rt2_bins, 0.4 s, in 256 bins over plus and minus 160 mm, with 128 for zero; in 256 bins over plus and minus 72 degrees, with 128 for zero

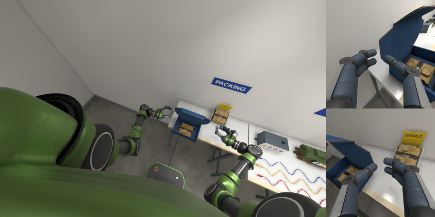R 541 -259 197, 80 44 -41, 47 -88 -4, 14, tips 0 -16 145, 12 15 147, -12 15 147. L 582 131 160, 70 -69 -18, -72 -67 -18, 16, tips 0 16 145, 12 -17 146, -12 -16 146. Base. Camera 99 25 964, 50 19 -84, 35 -94 0

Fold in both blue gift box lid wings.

0 152 158 107 135 110 142 226 128 128 128 128 128 128 128 128 128 137 121 128 121 135 126 246 128 122 126 128 132 127 128 133 127 128 128 128
